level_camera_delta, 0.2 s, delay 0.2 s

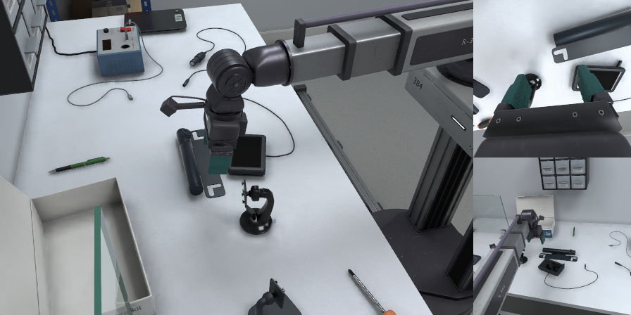R -45 582 679, -17 99 -2, -15 0 99, 80. Camera 709, 0 66 75, 100 0 0

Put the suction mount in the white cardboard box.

R539492425498507519500
